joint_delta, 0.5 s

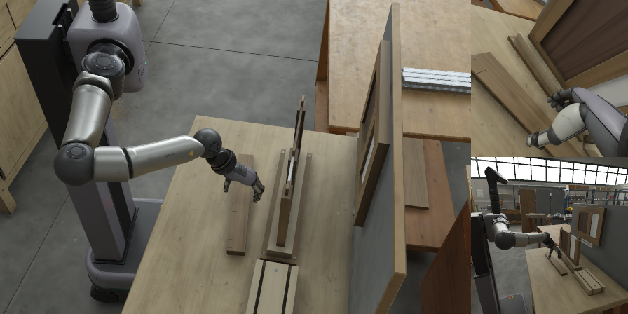R joints 75 92 92 125 -119 -54 44, 421 -295 952, -9 0 -100, 100 -2 -9, 65, tips 13 0 105, 18 77 105, 4 77 105, -10 77 102. Torso joints 827. Base. Camera 472 -1095 1969, -6 67 -74, 100 8 -1

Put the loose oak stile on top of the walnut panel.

R475484461482443547534485t500505500i500490500m500490500r500490500 B500500500
